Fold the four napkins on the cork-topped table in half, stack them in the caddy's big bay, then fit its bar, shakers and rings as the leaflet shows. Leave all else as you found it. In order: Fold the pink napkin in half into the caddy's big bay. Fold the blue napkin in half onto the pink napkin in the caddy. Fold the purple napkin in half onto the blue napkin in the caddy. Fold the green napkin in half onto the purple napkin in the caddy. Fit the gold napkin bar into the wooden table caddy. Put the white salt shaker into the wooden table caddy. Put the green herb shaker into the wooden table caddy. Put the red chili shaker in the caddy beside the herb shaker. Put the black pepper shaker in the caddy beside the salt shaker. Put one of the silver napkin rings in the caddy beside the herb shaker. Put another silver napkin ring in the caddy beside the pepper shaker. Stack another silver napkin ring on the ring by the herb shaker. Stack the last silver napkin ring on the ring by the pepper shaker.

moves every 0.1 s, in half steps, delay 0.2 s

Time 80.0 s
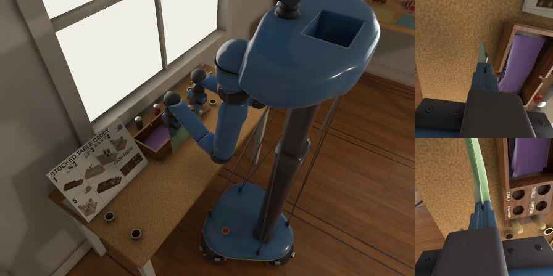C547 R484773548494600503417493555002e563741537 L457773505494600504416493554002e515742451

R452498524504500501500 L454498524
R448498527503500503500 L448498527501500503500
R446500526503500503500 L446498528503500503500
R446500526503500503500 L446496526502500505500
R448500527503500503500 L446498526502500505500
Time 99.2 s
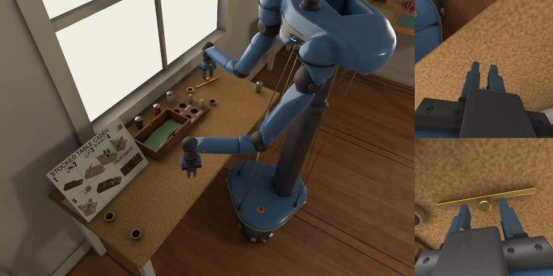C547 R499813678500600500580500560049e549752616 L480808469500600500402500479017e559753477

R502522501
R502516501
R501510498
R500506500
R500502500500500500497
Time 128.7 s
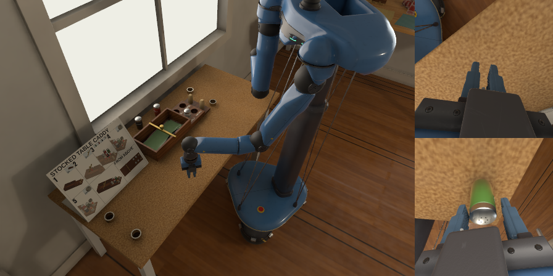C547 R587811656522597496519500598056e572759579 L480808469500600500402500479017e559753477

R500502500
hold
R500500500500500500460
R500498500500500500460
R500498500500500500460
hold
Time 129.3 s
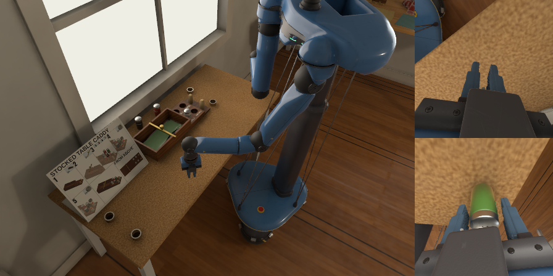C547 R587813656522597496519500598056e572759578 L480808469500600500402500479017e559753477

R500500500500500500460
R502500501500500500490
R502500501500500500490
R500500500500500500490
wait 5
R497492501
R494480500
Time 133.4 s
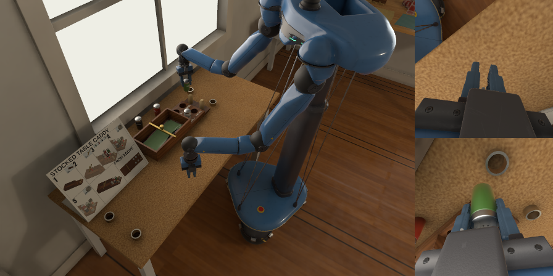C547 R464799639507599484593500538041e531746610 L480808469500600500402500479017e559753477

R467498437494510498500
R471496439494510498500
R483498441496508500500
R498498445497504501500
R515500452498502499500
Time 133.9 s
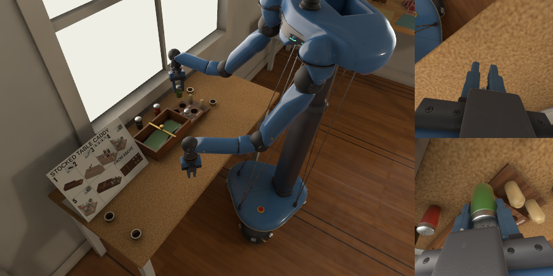C547 R454798622507598479596500529041e525744606 L480808469500600500402500479017e559753477

R525500458
R530502463
R526504467
R517508479
R507512492
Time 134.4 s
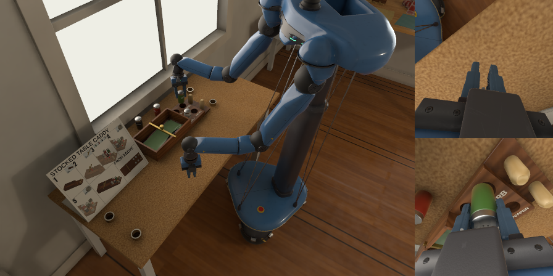C547 R459799610506597478596500527041e531749600 L480808469500600500402500479017e559752477

R503512499
R500508500
hold
hold
hold
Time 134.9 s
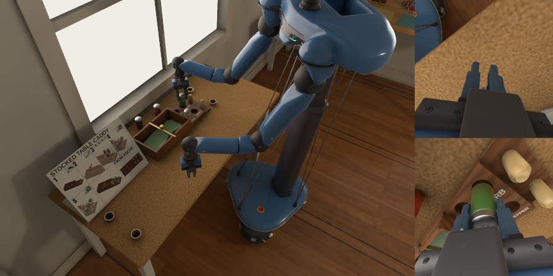C547 R460802608507597478596500527041e533750598 L480808469500600500402500479017e559753477

hold
R500500500
R501502498
R501506496
R501508498
R500508500502500501500
R500508500
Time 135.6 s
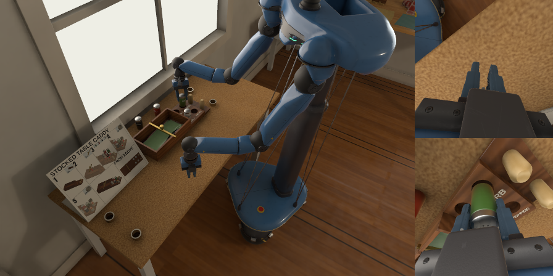C547 R461803607507597478596500527041e533750598 L480808469500600500402500479017e559753477

R501510498
R501510498
R502508501
R500508500
R500508500
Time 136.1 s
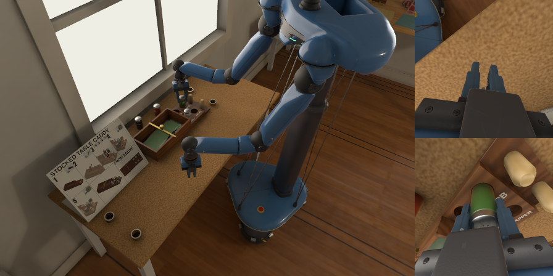C547 R460806607506598479596500527041e534750598 L480808469500600500402500479017e559753477

R500508500
R502508501
R500508500
R500508500
hold
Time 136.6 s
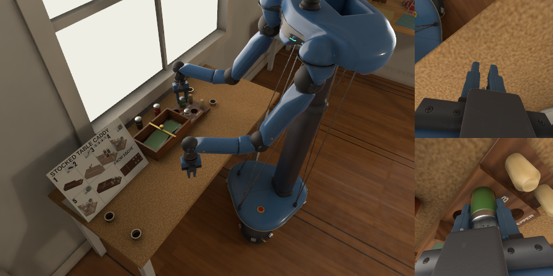C547 R461809607506597479596500527041e534750598 L480808469500600500402500479017e559753477

hold
R500502500500500500516
hold
hold
hold
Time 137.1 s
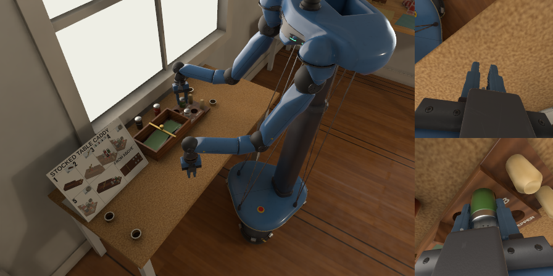C547 R460809607506597479596500527041e534750598 L480808469500600500402500479017e559752477

hold
hold
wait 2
R502496501 L501498503500504500503
R502490501 L501498507500510500500
R499484502 L504498510500518500506
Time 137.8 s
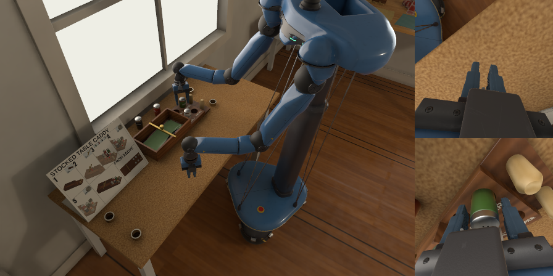C547 R460810607506597479596500527057e534750598 L480808469500600500402500480017e559753477

R499476502 L505498515500526500500
R499472502 L505498519500532500504
R499470502 L507496520500534500500
R499468502 L509496521500536500504
R499470502 L507496520500536500500
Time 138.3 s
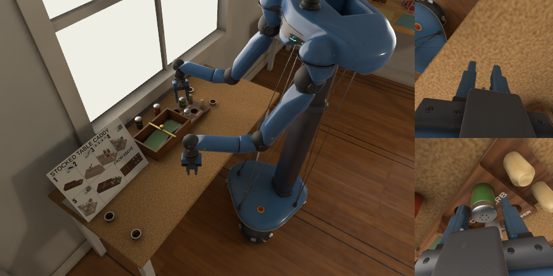C547 R460804607506598479596500527057e534750598 L481808473500600500400500503027e560753478

R494472500 L506496522500534500504
R486474497 L507496526500534500500
R481480494500498500500 L507496525500536500503
R480488492502494501500 L507498520500536500500
R480492492506492502500 L506498517500534500503
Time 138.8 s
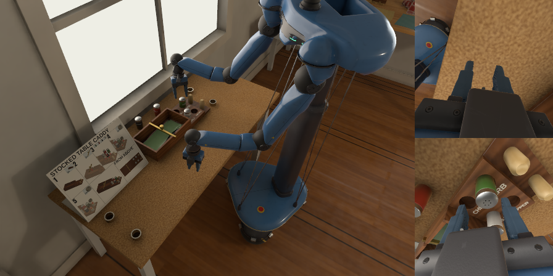C547 R458796607506598479596500527057e531749598 L483807479500600500407500536038e563754480

R480496492506492502500 L506498517502534501500
R478498491506492502503 L506498517502536501504
R473498491505490504500 L506498517500536500500
R472498489505490504500 L506498517500534500503
R470498488506490502500 L507498520500534500500
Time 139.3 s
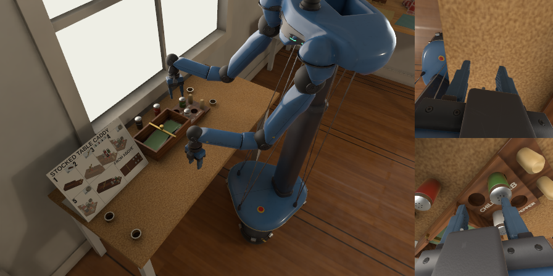C547 R452795605506598484594500535057e526747597 L485806484500600500425500566045e565755482

R468500487506490502503 L507498520500536500503
R468500487505492504500 L508498518500536500500
R468498487505492504500 L507498520500534500503
R468498487506490502500 L507498520500534500500
R470498488506490502500 L505498519500534500504
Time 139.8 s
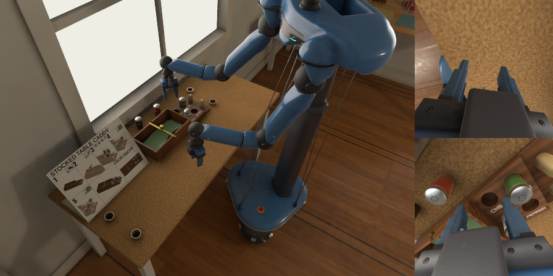C547 R443795601504599489590501543061e520743595 L487806490500600500452500588054e566755483

R468498487505492504500 L505498519500536500500
R468500487505492504503 L505498519500536500503
R468500489505490504500 L507498520500534500500
R468500487506490502500 L507498520500534500503
R468498487506492502500 L507498520500536500500
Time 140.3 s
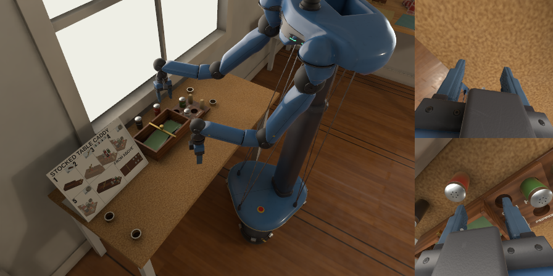C547 R434795598503600494586501551061e513737593 L488806495500600500484500599061e567755485

R470498488505492504500 L506498517500534500503
R474498490503492503500 L507498516500530500500
R478498491504494501500 L506498513500524500500
R483498495504494501500 L504498510500518500500
R491500496 L501498507500512500500
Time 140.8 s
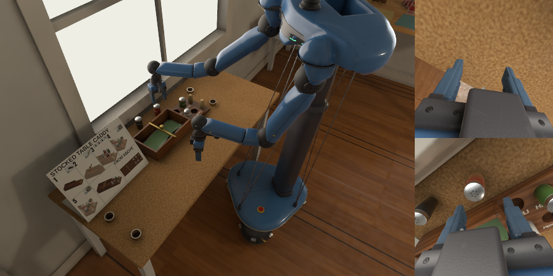C547 R426795595501600499581500558064e506731591 L490805500500600500516500599067e568756486

hold
hold
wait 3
R501500503 B501501500
R503500503
R503498503 B502501500
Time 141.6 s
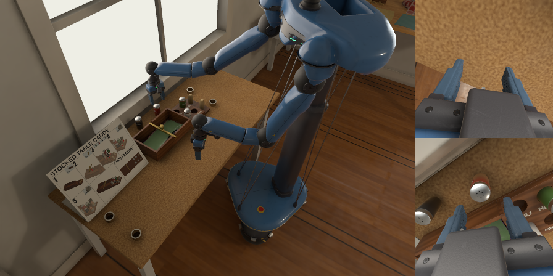C547 R424795594500600500580500560064e503728590 L490805502500600500523500597067e568756486

R503498503 B502502500
R502500505 B502503500
R504500506 B502503500
R506498507 B503503500
R505498509 L502500501 B504503500
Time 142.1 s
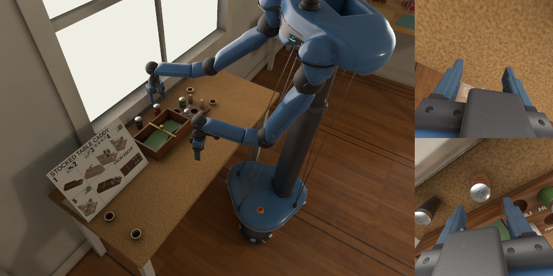C547 R424795594500600500580500560064e504729589 L489805500500600500523500597067e568756485

R504500510 B504503500
R506500511 B504504500
R509500510 B504505500
R509500510 B505505500
R509498510 B505505500
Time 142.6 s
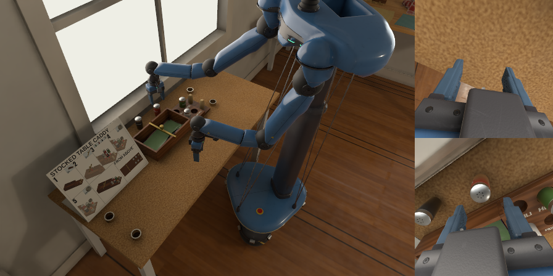C547 R424795594500600500580500560064e504731588 L488805498500600500523500597067e566756483

R508498512 B506505500
R509500514 B506506500
R509500516 B506506499
R511500515 B506506499
R511498515 B507506500
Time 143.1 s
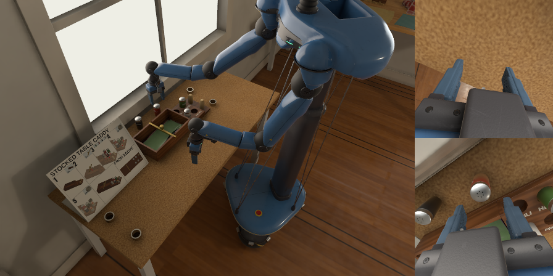C547 R424794594500600500580500560064e504733586 L486805495500600500523500597067e564756479

R511500515 B507507500
R512500518 B508508500
R512500518 B508508500
R512500518 B508508500
R513500520 B508508500
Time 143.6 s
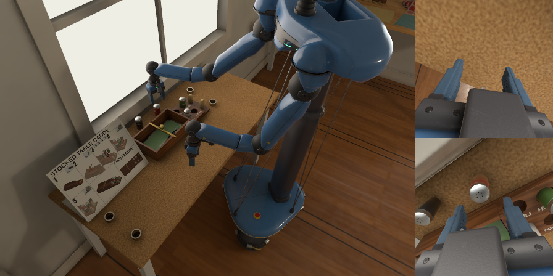C547 R424795595500600500580500560064e503735584 L483805490500600500523500597067e561756475

R515500521 B509508500
R513498520 B509508500
R513498520 B509509500
R515500521 B509510500
R517500522 B510510500
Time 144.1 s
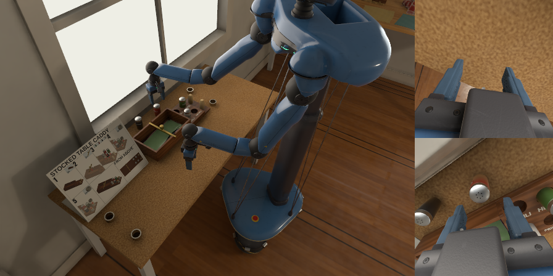C547 R424795595500600500580500560064e503738580 L479805485500600500523500597067e557756469

R516498524 B510509500
R514500523 B510509500
R516502526 B510510499
R516500526 B511511499
R518498525 B511511500
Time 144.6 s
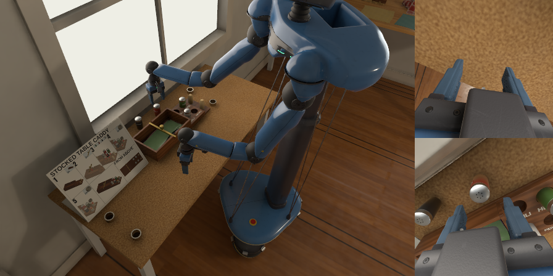C547 R424795595500600500580500560064e502740576 L475805479500600500523500597067e553756463

R518498525 B511511500
R516500524 B511511500
R517500526 B511511500
R519500527 B511511500
R519500527 B512511500
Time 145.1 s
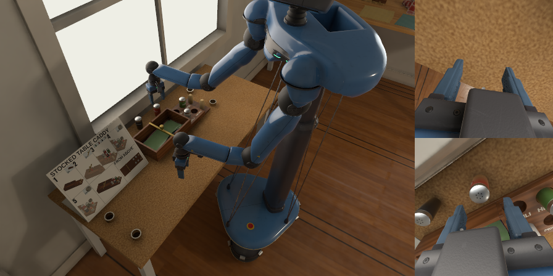C547 R424795595500600500580500559064e500742572 L470805471500600500523500597067e548756456

R517498526 B512511500
R517498526 B512511499
R519500527 B512512500
R519500527 B512512500
R519500527 B512512500
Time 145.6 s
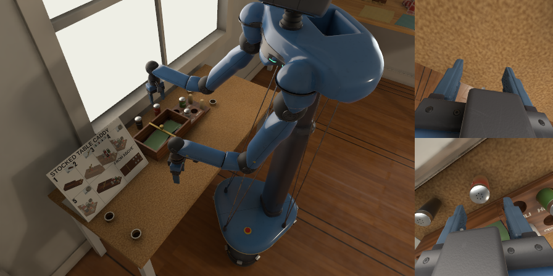C547 R424795595500600500581500559064e498744566 L464805463500600500523500597067e542756447

R519498529 B512511500
R519500529 B512512500
R519500529 B512512499
R519500529 B512512499
R520498530 B512512500
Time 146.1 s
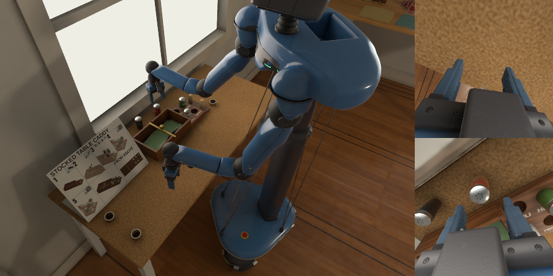C547 R424795595500600500580500559064e496745561 L459805456500600500523500597067e536756439

R519498527 B512512500
R519500527 B513512500
R519500527 B513512500
R519500529 B512512500
R519500529 B512512500
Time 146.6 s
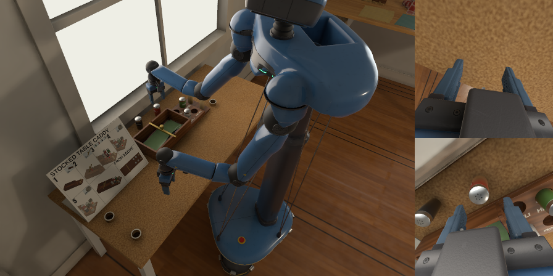C547 R424795596500600500580500559064e493745557 L454805448500600500523500597067e532756433

R521500528 B512512500
R521498528 B512512499
R519498529 B512512500
R519500529 B512512500
R519500527 B512511500
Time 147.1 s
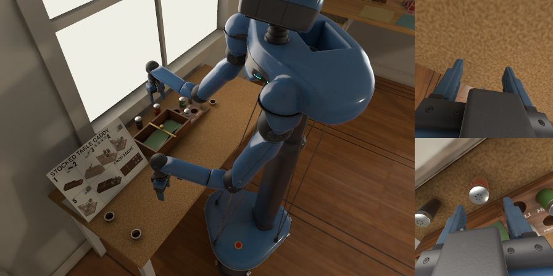C547 R424795596500600500581500559064e490745552 L449805441500600500523500597067e527756425

R519500527 B512511500
R517500526 B512511500
R517500526 B512511499
R519498527 B511511500
R517498526 B511512500
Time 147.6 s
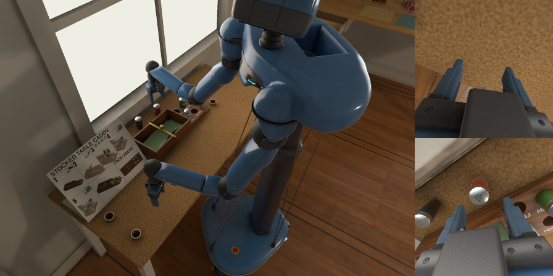C547 R424795596500600500581500559064e487745547 L443805433500600500523500597067e521756417

R518498525 B511511500
R518498525 B511511500
R516500526 B511510500
R516500526 B511510499
R516500526 B510510499
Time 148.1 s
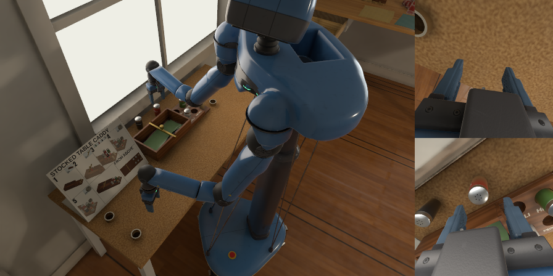C547 R424795596500600500581500559064e483745543 L438805425500600500523500597067e516756410

R516500524 B510510500
R517498522 B510510500
R515498521 B510510500
R515500521 B509509500
R515500521 B509509500
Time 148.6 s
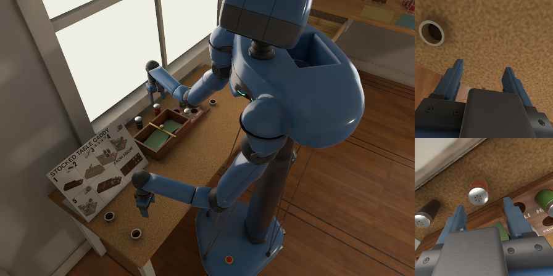C547 R424795596500600500581500559064e480744540 L434805419500600500524500597067e512756403

R513500520 B509509500
R513498520 B509508500
R513498520 B508508500
R513500520 B508508500
R512500518 B508508500
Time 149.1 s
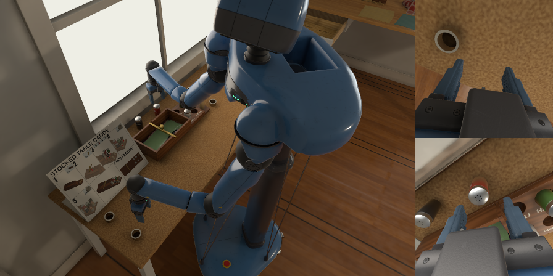C547 R424795596500600500581500559064e477743537 L430805413500600500524500597067e508756397

R512498518 B508507500
R511500515 B507507500
R511500515 B507507500
R511500515 B507507499
R511498515 B506506499
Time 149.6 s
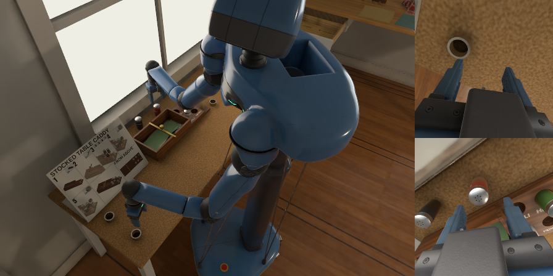C547 R424795596500600500581500559064e474741535 L426805408500600500524500597067e504756392

R509498514 B506505500
R507498514 B506505500
R508500512 B505505500
R509500510 B504505500
R509500510 B505505500
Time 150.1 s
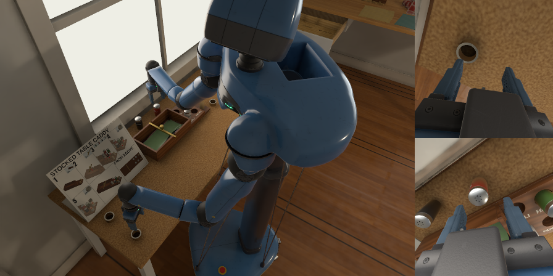C547 R424794597500600500581500559064e472740533 L423805404500600500524500597067e501756388

R507500509 B505504500
R505498509 B504504500
R505500509 B503503500
R505500509 B503503500
R506498507 B503503500
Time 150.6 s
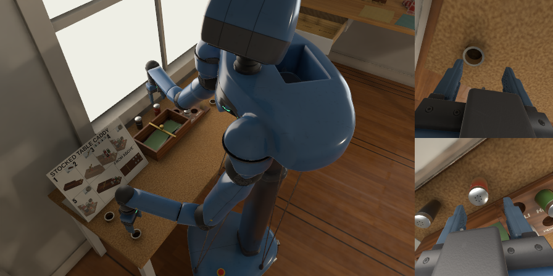C547 R424795596500600500581500559064e471739532 L421805401500600500524500597067e499756385

R505498504 B502503500
R503498503 B502502500
R502500505
B501501500
R501500503
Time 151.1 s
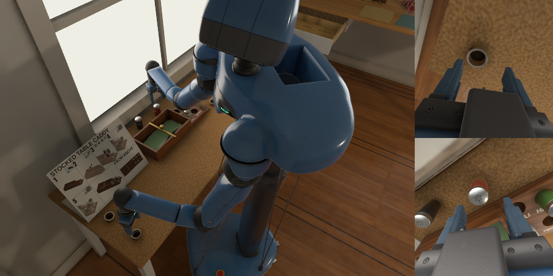C547 R424795596500600500581500559064e470739531 L420805400500600500524500597067e498756383

hold
hold
hold
R498502499500494500500
R496508499500488500500
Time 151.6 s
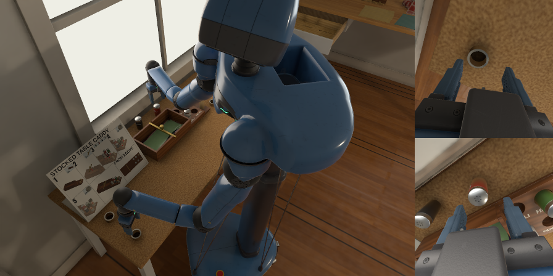C547 R424795597500600500581500559064e470739531 L420805399500600500524500597067e498756383

R494512498500482500500
R495514496500476500500
R493516495500474500500
R493518495500474500500
R494524498499478502500
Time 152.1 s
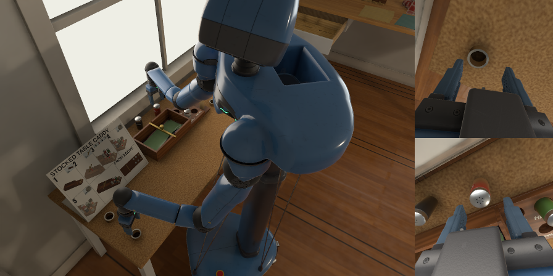C547 R423797596500600500572500569064e469739531 L420805399500600500524500597067e498756383

R496530499499486502497
R498536499500494500500
R498538499500498500495
R500536500
R500530500
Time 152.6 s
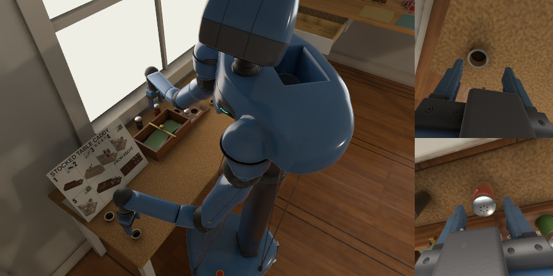C547 R422805595500600500559500580064e468738531 L420805399500600500524500597067e498756383

R500522500
R500516500
R501510498
hold
hold
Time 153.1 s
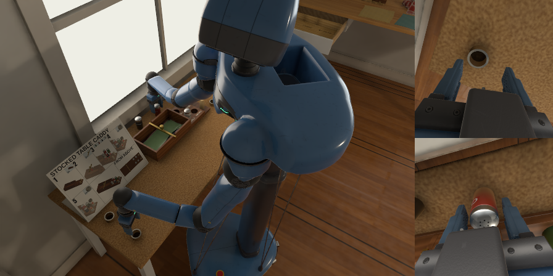C547 R422813596500600499559501581059e467736533 L420805399500600500524500597067e498756383

R500498500500500500460
R502498501500500500460
R502500501500500500460
R500500500500500500460
R500500500500500500460
hold
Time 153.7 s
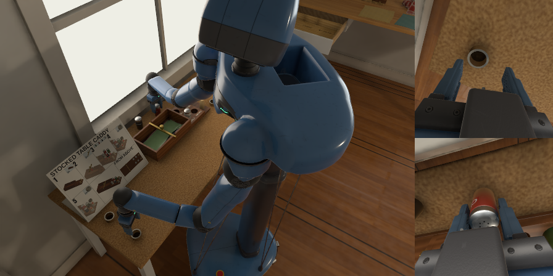C547 R422813595500600500559500581041e467737532 L420805399500600500524500597067e498756383

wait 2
R500488500500496500500
R502474501500492500500
R504458501500488500500
R506446502500484500500
R505440504500482500500
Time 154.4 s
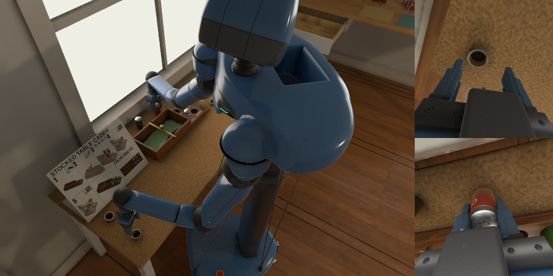C547 R422811596500600500557500582041e468737532 L420805399500600500524500597067e498756383

R507442503500480500500
R512454503500474500500
R517468505500470500500
R519478506500468500500
R520484504500466500500
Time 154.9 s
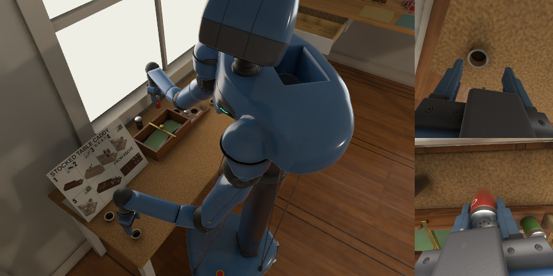C547 R424796596500600500539500592041e470739531 L420805399500600500524500597067e498756383

R522488504500466500500
R524488505501466498500
R525490503501466498500
R525490503500466500500
R525490503500466500500
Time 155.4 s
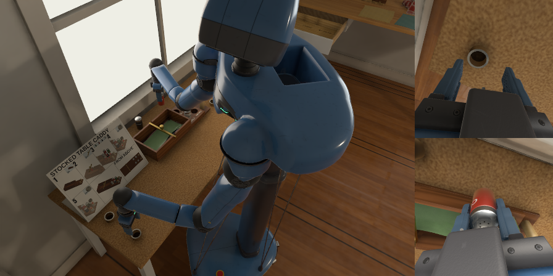C547 R430792598500600500508500600041e473740531 L420805399500600500524500597067e498756383

R525490503500466500500
R523492501500466500500
R524496499500466500500
R525498497500466500500
R524498494498466499500
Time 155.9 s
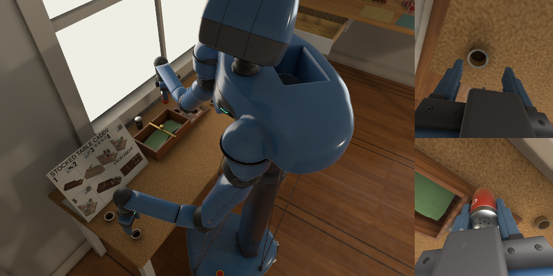C547 R436790599500600500474500597041e476742530 L420805399500600500524500597067e498756383

R523500490500464500500
R524504488500466500500
R523504490500466500500
R523504490500466500500
R522506489500466500500
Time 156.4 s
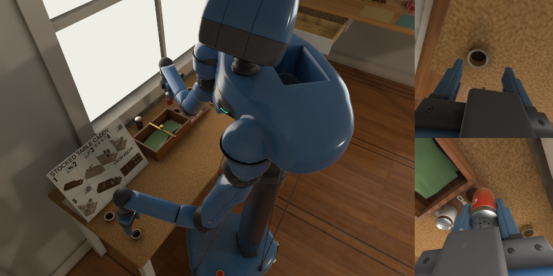C547 R444790597500600500441500581041e481746526 L420805399500600500524500597067e498756383

R522506489501466498500
R521510491501470498500
R516514493500476500500
R511524494500486500500
R506532496
